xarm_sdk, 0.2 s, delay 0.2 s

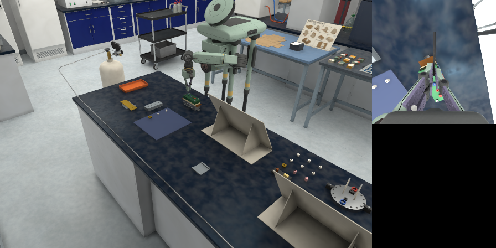R 530 91 120, 0 0 -100, -91 41 0, 4. Base. Camera 1719 1460 1027, -54 -63 -56, -76 65 0
arm.set_servo_cartesian([530.4, 90.8, 120.4, 179.7, 0.1, -114.4])
arm.set_gripper_position(28)
base.move(0.0, 0.0, 0.0)

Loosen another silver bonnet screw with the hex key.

arm.set_servo_cartesian([536.9, 91.9, 121.0, 180.2, 0.0, -72.3])
arm.set_gripper_position(0)
base.move(0.0, -0.1, 0.0)
